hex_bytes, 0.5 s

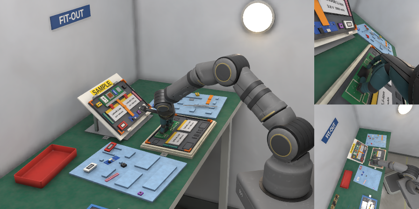R 12 748 1408, -14 99 7, 42 0 91, 17, tips 14 18 91, 14 59 92, 6 37 53. Base. Camera 764, -1 41 91, 100 3 0

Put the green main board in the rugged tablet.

80F8057B8800800800BBD8017A28147F487281A800800800800800800
